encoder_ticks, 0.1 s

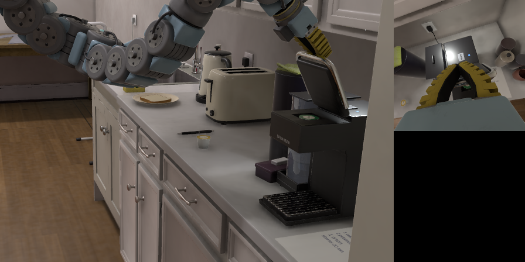R joints 20 23 24 19 59 -36 -21, 735 -394 383, 72 0 -69, 0 -100 0, 0. Torso joints 340. Base. Camera 29 -1412 556, 36 89 -29, 93 -36 4
2281,2311,2320,2266,2723,1639,1814,0,340,0,0,2048

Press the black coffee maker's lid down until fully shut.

2304,2298,2333,2280,2772,1629,1839,0,340,0,0,2048
